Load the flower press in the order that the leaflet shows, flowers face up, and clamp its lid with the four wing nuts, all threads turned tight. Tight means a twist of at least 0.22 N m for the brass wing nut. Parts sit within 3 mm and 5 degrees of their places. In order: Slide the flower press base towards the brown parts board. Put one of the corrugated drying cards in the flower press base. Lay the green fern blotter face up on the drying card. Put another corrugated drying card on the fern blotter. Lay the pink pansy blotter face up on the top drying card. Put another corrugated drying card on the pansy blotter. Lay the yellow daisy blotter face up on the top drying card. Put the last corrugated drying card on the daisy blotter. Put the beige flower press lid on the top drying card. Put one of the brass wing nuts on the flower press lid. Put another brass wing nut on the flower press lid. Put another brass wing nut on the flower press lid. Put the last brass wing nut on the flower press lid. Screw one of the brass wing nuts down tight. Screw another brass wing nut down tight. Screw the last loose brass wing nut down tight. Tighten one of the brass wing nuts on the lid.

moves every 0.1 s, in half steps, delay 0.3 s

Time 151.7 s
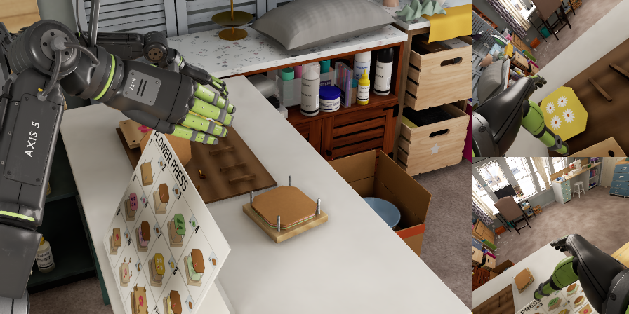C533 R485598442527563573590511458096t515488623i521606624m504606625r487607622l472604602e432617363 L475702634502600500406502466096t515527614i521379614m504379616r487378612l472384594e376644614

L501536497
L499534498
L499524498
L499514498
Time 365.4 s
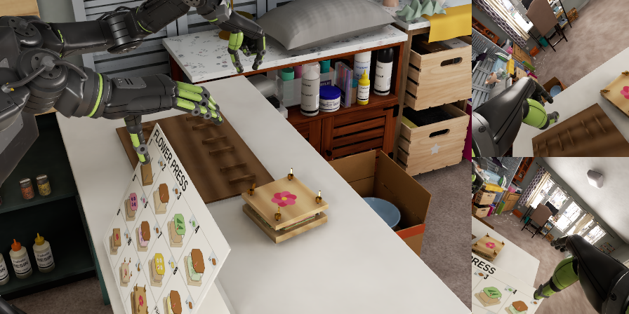C533 R476613441540590515585457530096t515488623i521606624m504607625r487607622l472605602e389583365 L511646568500600500405500470010t515471624i515435625m507457574r490460566l478461560e437635604

B495507440
B496506451
B497505463
B498503477
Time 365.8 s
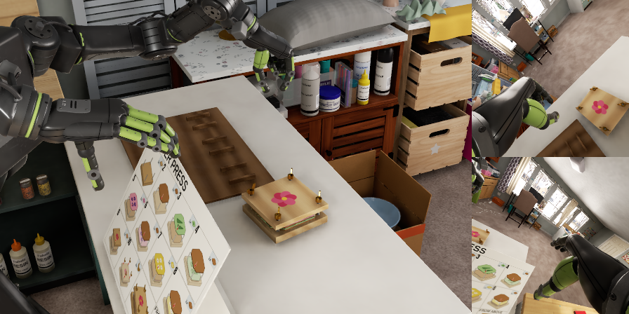C533 R461614423542590506590457510096t515488623i521606624m504607625r487607622l472605602e362583368 L523646539500600500400500492010t515471624i515435625m507457574r490460566l478461560e457635592

B499501490
hold
hold
hold
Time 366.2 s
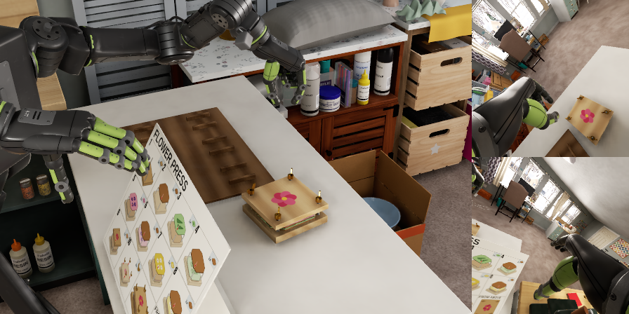C533 R456614419543590503590457505096t515488623i521606624m504607625r487607622l472605602e352583370 L525646532500600500400500498010t515471624i515435625m507457574r490460566l478461560e464635587

hold
hold
hold
hold
hold
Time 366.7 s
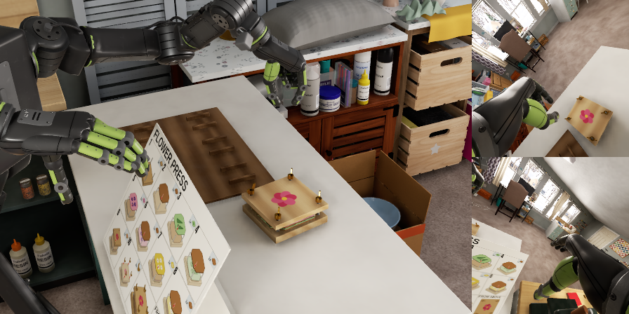C533 R456614419543590503590457505096t515488623i521606624m504607625r487607622l472605602e352583370 L525646532500600500400500498010t515471624i515435625m507457574r490460566l478461560e464635587

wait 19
Le498478511
Le494460521
Le494456521
L496498501e491460522
Le494462515
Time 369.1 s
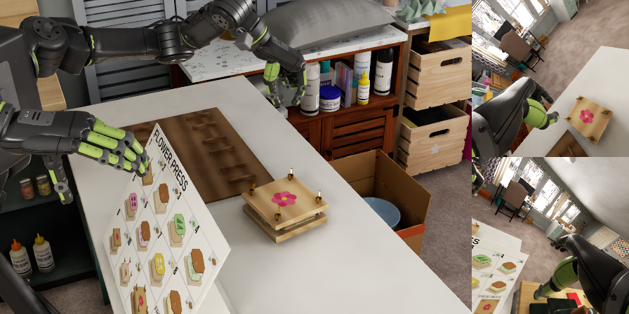C533 R456614419543590503590457505096t515488623i521606624m504607625r487607622l472605602e352583370 L525646531500600500400500498010t515471624i515435625m507457574r490460566l478461560e463631589

L498498501e492464515
Le495468510
L498496501498500501500e496468508
L496498501e495470510
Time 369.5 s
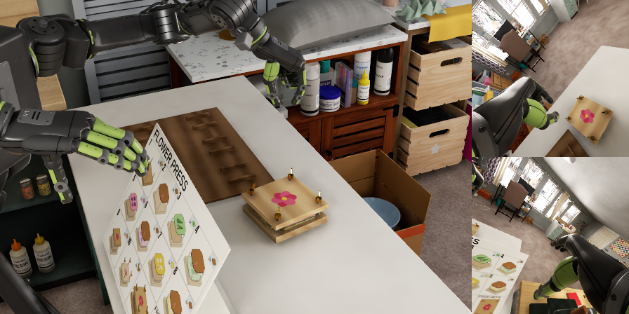C533 R456614419543590503590457505096t515488623i521606624m504607625r487607622l472605602e352583370 L525646531500600501400500498010t515471624i515435625m507457574r490460566l478461560e462622593

Le496474508
Re502500499 Le496474506
L498498501e495474504
Le494474502
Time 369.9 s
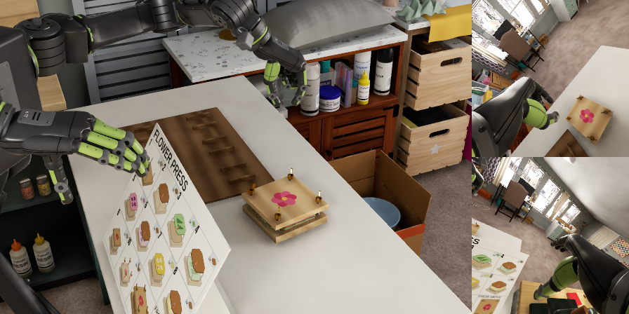C533 R456614419543590503590457505096t515488623i521606624m504607625r487607622l472605602e352583370 L525646531500600500400500498010t515471624i515435625m507457574r490460566l478461560e460616595

Le496474501
Le496476501
Le496474501
Le494472502
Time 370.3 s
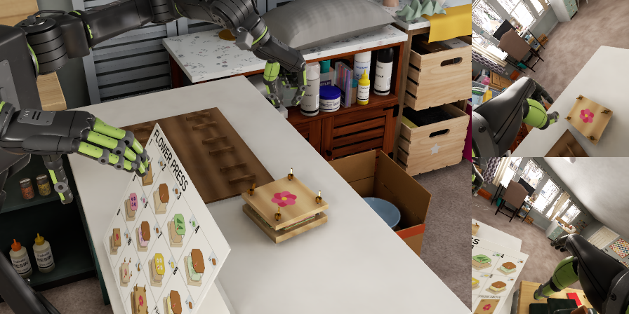C533 R456614419543590503590457505096t515488623i521606624m504607625r487607622l472605602e352584370 L526646532500600500400500498010t515471624i515435625m507457574r490460566l478461560e459611596

L497500499e496472499
Le496474499
L496496499498500501500e494472500
Le496480499
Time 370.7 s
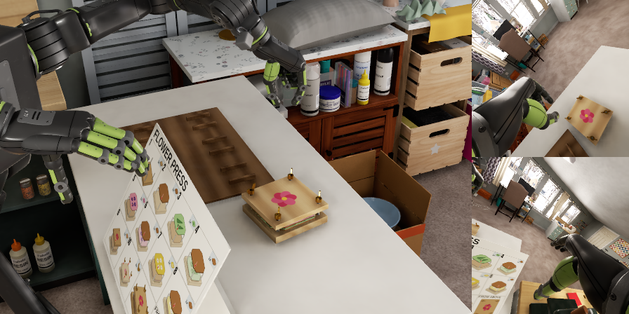C533 R456614419543590503590457505096t515488623i521606624m504607625r487607622l472605602e352583370 L525646532500600501400500498010t515471624i515435625m507457574r490460566l478461560e458605596

hold
hold
hold
hold
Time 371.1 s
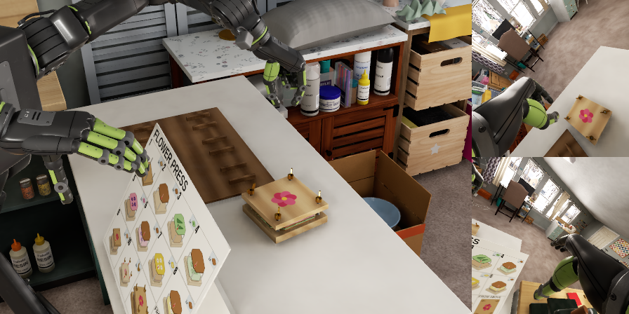C533 R456614419543590503590457505096t515488623i521606624m504607625r487607622l472605602e352583370 L525646532500600500400500498010t515471624i515435625m507457574r490460566l478461560e457601596

R497504499 L497502499
R497514499e500514500 L497512499e501514497
R496526499e501528502 L497526499e501530497
R496538501e500540500 L498538501e502542499
R496546501e502544499 L498546501e502544499
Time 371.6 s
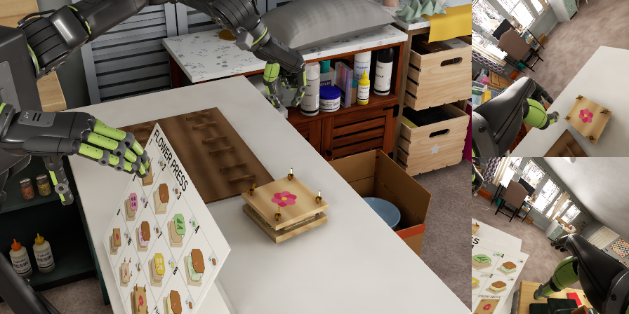C533 R456616419543590503590457505096t515488623i521606624m504607625r487607622l472605602e352584370 L525648531500600500400500498010t515471624i515435625m507457574r490460566l478461560e457602596

R498550501e503546497 L498550501e500544500
R497544499e502544499 L497544499e500542500
R497538499e500542500 L497538499e500540500
R497538499e500542500 L497536499e500542500
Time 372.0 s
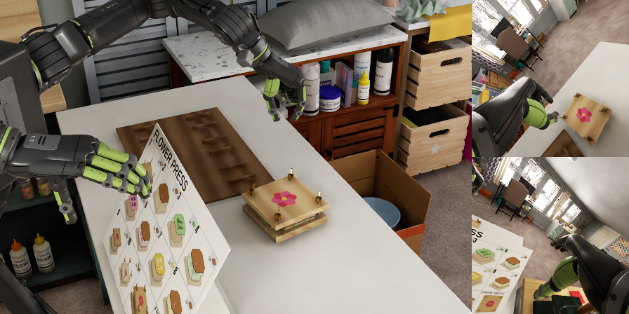C533 R456625419543590503590457505096t515488623i521606624m504607625r487607622l472605602e352594370 L525657532500600500400500498010t515471624i515435625m507457574r490460566l478461560e457611596

R498540501e500542500 L498538501e500542500
R498544501e500544500 L498542501e500544500
R498542501e500544500 L497540499e500544500
R497540499e500544500 L497540499e500544500
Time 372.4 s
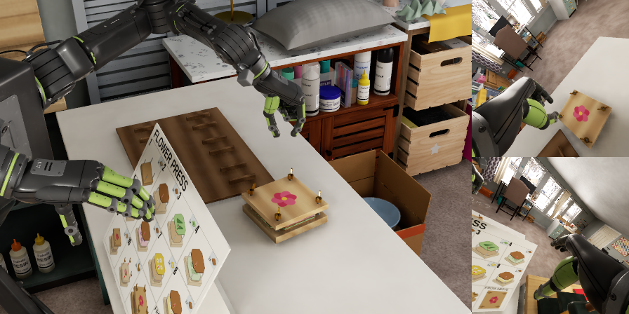C533 R456634419543590503590457505096t515488623i521606624m504607625r487607622l472605602e352603370 L525666532500600500400500498010t515471624i515435625m507457574r490460566l478461560e457620596

R496540499e500544500 L498540501e500544500
R496540499e500542500 L498538501e500542500
R497538499e500540500 L496536501e500540500
R497532499e501536502 L496532499e500538500
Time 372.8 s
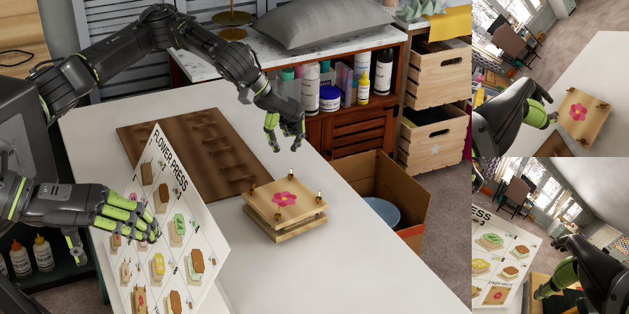C533 R456645419543590503590457505096t515488623i521606624m504607625r487607622l472605602e352612370 L525677532500600500400500498010t515471624i515435625m507457574r490460566l478461560e457630596

R498522501e499530503 L497522499e499532498
Le501518497
hold
hold
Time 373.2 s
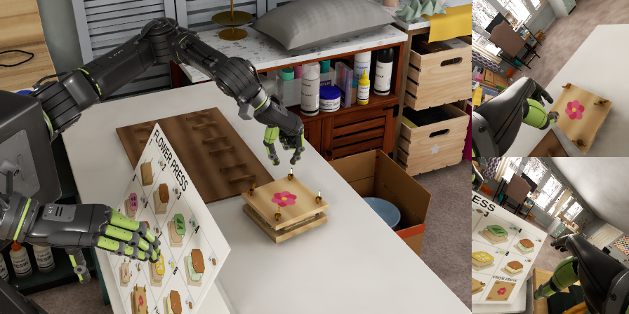C533 R456651419543590503590457505096t515488623i521606624m504607625r487607622l472605602e352620370 L525683532500600500400500498010t515471624i515435625m507457574r490460566l478461560e457638596

hold
hold
R497500499
hold
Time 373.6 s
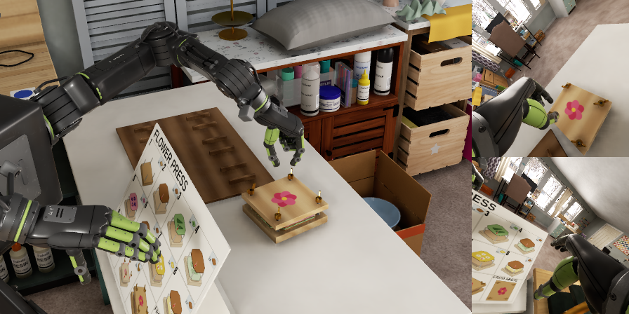C533 R456651419543590503590457505096t515488623i521606624m504607625r487607622l472605602e352620370 L525683531500600500400500498010t515471624i515435625m507457574r490460566l478461560e457639596

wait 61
L494498500500490500500
L489498499500476500500
L480498498502458499500
L474496498502442499500
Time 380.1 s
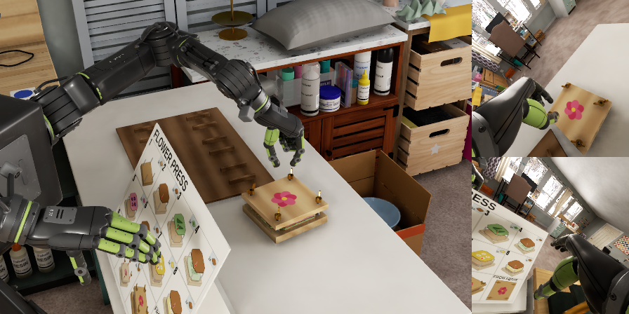C533 R456651419543590503590457505096t515488623i521606624m504607625r487607622l472605602e352621370 L525683532500600500400500495010t515471624i515435625m507457574r490460566l478461560e458639596

L470496498500428500500e528468457
L465498497500418500500e531464447
L463498498500414500500e531468443
L464498500502414499500
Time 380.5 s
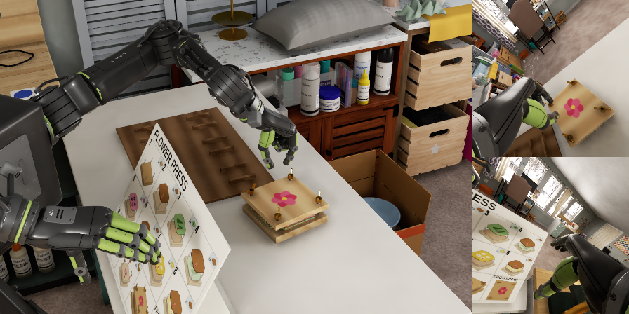C533 R456651419543590503590457505096t515488623i521606624m504607625r487607622l472605602e352621370 L519683531500600499414500449010t515471624i515435625m507457574r490460566l478461560e462634590

L464496500503414501500
L463498498501416502500e520474447
L466508499500424500500e514478455
L472518499500434500500e514496468
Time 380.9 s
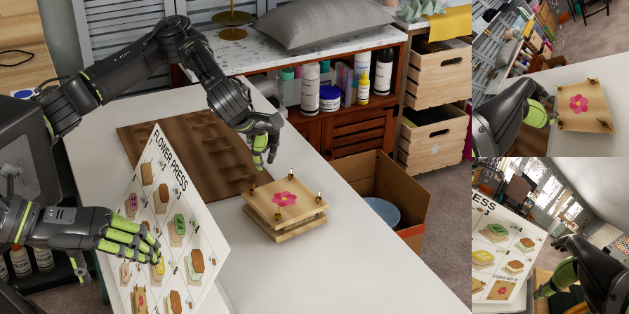C533 R456651419543590503590457505096t515488623i521606624m504607625r487607622l472605602e352620370 L513683531501600500454500411010t515471624i515435625m507457574r490460566l478461560e468630578

L479536501501454502500e513510481
L488544502500474500500
L494540502500488500500
L496528501
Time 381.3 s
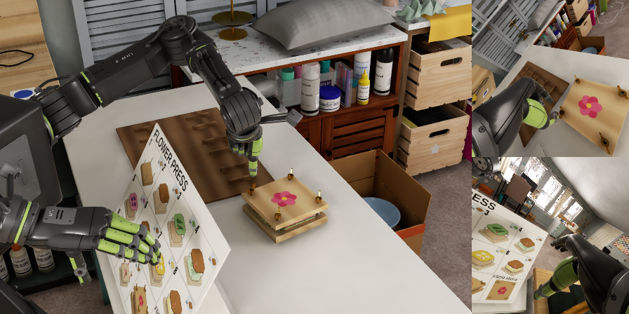C533 R456651419543590503590457505096t515488623i521606624m504607625r487607622l472605602e352620370 L507689531501600501501501400010t515471624i515435625m507457574r490460566l478461560e471628571

hold
L498502501
hold
hold
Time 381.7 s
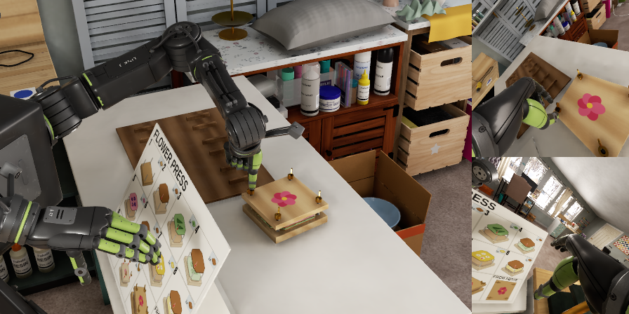C533 R456651419543590503590457505096t515488623i521606624m504607625r487607622l472605602e352621370 L507695531501600500504500400010t515471624i515435625m507457574r490460566l478461560e472630570

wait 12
L496514499
L496528499498508501500
L496522501499544503500
L498508501500584500500
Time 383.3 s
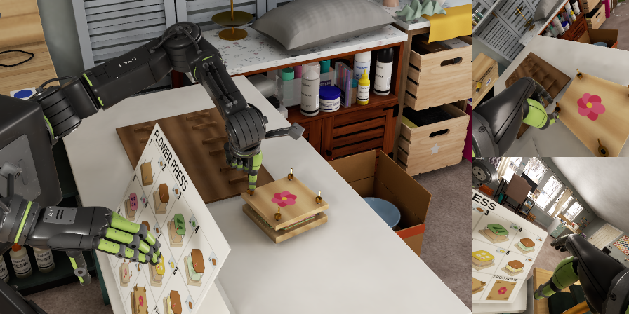C533 R456651419543590503590457505096t515488623i521606624m504607625r487607622l472605602e352621370 L506697531500600500504500400010t515471624i515435625m507457574r490460566l478461560e473631570

L496500501500604500500e469502563
L496500499498608501500
L497500499498608501500
L497500499499610498500e443558593
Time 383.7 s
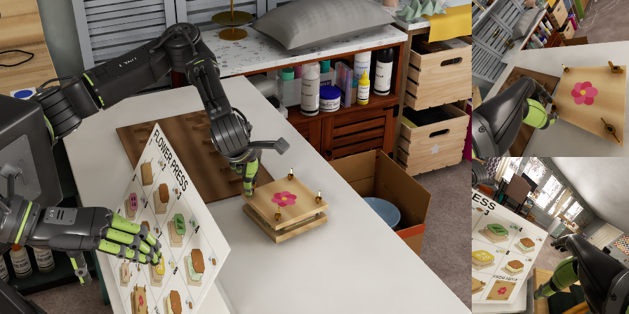C533 R456651419543590503590457505096t515488623i521606624m504607625r487607622l472605602e352621370 L506699531500600500454500411011t516472624i515435625m507457574r490460566l478461560e469633578

L497500499499610498500t499499500i501502500
L498498501499606498500
L497498499497602499500i501503500
L497498497497598499500
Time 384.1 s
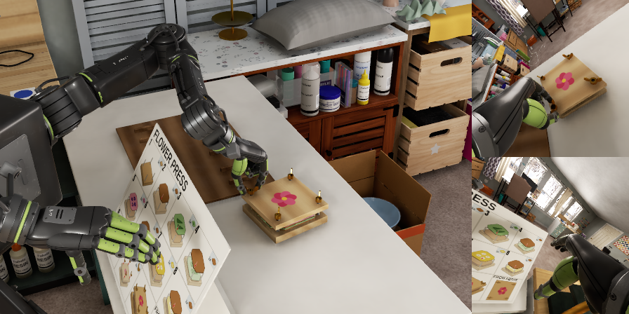C533 R456651419543590503590457505096t515488623i521606624m504607625r487607622l472605602e352620370 L506699531500600500402500481011t515471624i515434626m507456574r490460566l478461560e457642597

L499498498499592498500i500503499
L499498498499586498500i500503499
L499500498499584498500t500501500
L497498499499584498500
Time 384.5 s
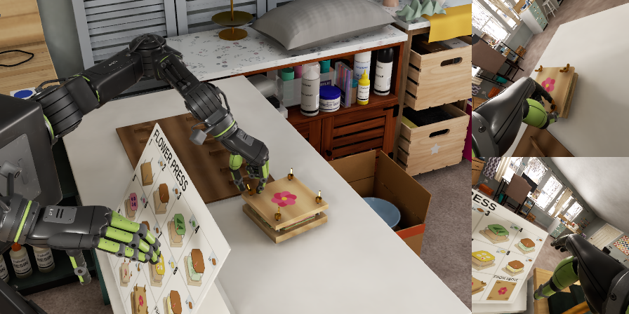C533 R456651419543590503590457505096t515488623i521606624m504607625r487607622l472605602e352621370 L506699531500600500410500543010t515471624i515435626m507456574r490460566l478461560e445652608

L498498501500582500500
L498498501500584500500
L498498501500590500500
L498498501500596500500
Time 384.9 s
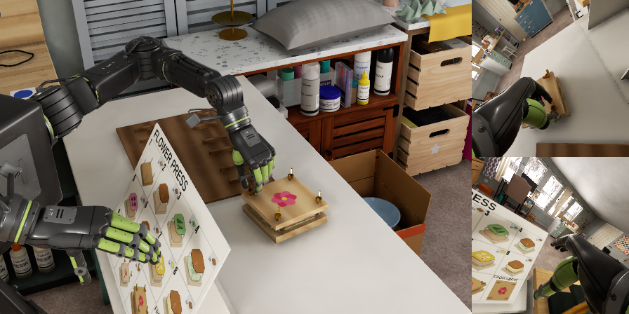C533 R456651419543590503590457505096t515488623i521606624m504607625r487607622l472605602e352621370 L506699531500600500458500591010t515472624i515436625m507456574r490460566l478461560e444652608

L497498499500602500500t500499500
L497496499499590498500
L497488499499540498500e525486475
L497480499500490500500e495490504
